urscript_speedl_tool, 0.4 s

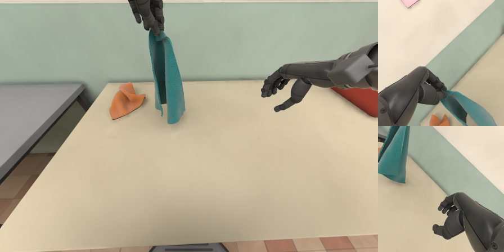R 234 216 288, -7 98 20, -31 -21 93, 38, tips 15 20 125, 21 73 125, 4 73 125, -13 74 122, -28 76 109. L -73 65 360, 12 92 38, -28 40 -87, 0, tips 16 -39 125, 21 -52 126, 4 -52 126, -13 -47 122, -28 -49 110. Base. Head 0 34. Camera 403, 0 75 66, 100 0 0

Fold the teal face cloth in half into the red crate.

speedl(in_tool([0.001, 0.012, -0.086, -0.02, 0.00, 0.00]), a=5) # right
rq_move(154) # right
set_thumb([0.000, 0.000, 0.000]) # right
set_index([0.000, 0.000, 0.000]) # right
set_middle([0.000, 0.000, 0.000]) # right
set_ring([0.000, 0.000, 0.000]) # right
set_little([0.000, 0.000, 0.000]) # right
speedl(in_tool([0.002, -0.026, -0.085, 0.02, -0.01, 0.00]), a=5) # left
rq_move(255) # left
set_thumb([0.000, 0.000, 0.000]) # left
set_index([0.000, 0.000, 0.000]) # left
set_middle([0.000, 0.000, 0.000]) # left
set_ring([0.000, 0.000, 0.000]) # left
set_little([0.000, 0.000, 0.000]) # left
set_base([0.000, 0.000, 0.000])
set_head([0.00, 0.00])
